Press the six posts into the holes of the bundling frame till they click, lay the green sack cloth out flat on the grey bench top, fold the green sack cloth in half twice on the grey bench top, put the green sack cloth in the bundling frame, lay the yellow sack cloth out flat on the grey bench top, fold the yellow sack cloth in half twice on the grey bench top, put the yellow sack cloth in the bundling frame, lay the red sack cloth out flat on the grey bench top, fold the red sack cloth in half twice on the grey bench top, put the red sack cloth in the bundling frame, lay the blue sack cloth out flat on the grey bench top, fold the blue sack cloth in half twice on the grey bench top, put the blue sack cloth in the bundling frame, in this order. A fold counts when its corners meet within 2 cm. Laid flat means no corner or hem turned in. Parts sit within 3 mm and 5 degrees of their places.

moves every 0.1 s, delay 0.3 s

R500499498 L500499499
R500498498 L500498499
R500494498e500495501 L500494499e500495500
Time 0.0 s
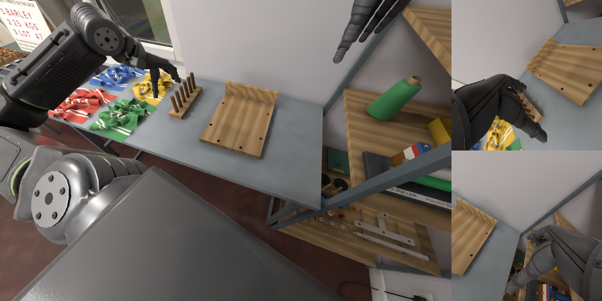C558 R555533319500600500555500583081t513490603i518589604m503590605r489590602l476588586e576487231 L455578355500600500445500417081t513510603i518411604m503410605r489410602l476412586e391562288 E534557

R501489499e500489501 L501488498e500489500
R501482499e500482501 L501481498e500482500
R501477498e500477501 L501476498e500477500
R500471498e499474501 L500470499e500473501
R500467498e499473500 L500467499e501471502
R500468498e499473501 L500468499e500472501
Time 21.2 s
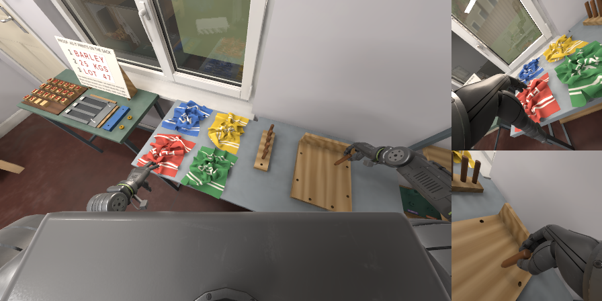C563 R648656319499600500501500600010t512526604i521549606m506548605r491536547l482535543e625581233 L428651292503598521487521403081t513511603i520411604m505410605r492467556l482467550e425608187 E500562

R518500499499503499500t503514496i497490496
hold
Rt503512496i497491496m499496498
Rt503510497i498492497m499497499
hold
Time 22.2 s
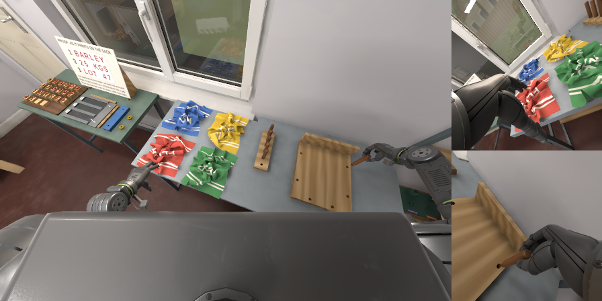C563 R662656318500600499508501600011t514525604i520550605m505548605r491536547l482535543e623586239 L428651292503598521487521403081t513511603i520411604m505410605r492467556l482467550e425608187 E500562

hold
hold
hold
R500508501
R500516502t500510497
R499520501
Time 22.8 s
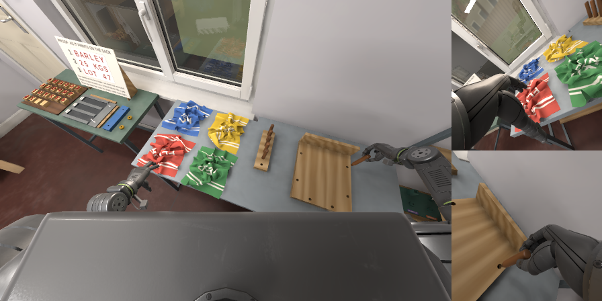C563 R662656318500600499508501600011t514525604i520550605m505548605r491536547l482535543e623585238 L428651292503598521487521403081t513511603i520411604m505410605r492467556l482467550e425608187 E500562

R499518501t501512497i498491497
R499514500t502510497i498492497
R499510500
R498506500
hold
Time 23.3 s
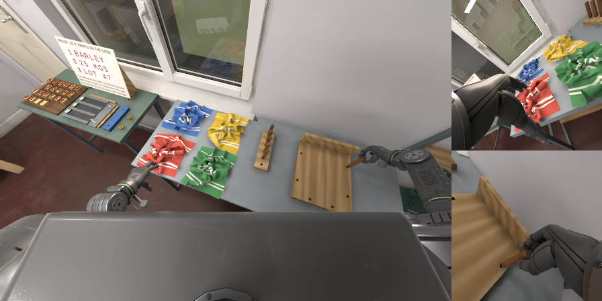C563 R662663319500600499508501600011t513525604i520550605m505548605r491536547l482535543e620590242 L428651292503598521487521403081t513511603i520411604m505410605r492467556l482467550e425608187 E500562

R499500499
hold
hold
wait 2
R500499499
hold
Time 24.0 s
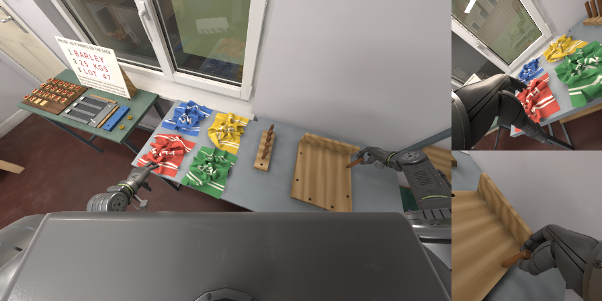C563 R662665319500600499508501600011t513525604i519550605m505548605r491536547l482535543e619591243 L428651292503598521487521403081t513511603i520411604m505410605r492467556l482467550e425608187 E500562

hold
hold
R499502500
R498505500
R498505500
Rt501510497
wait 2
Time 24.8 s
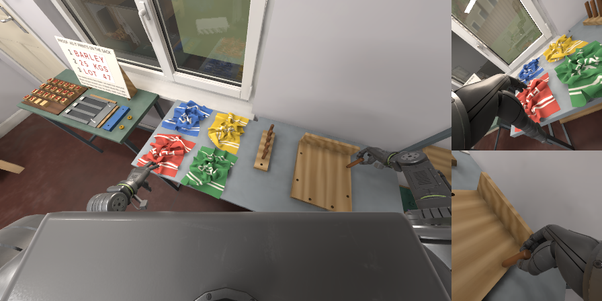C563 R662666319500600499508501600011t513525604i519550605m505548605r491536547l482535543e619592245 L428651292503598521487521403081t513511603i520411604m505410605r492467556l482467550e425608187 E500562

Rt501507498i499494498m500499500
Rt500503500i500498500
Rt500499500i500501500m500501500
Rt500499500i500501500m500501500
Rt500498500i500502500m500502500
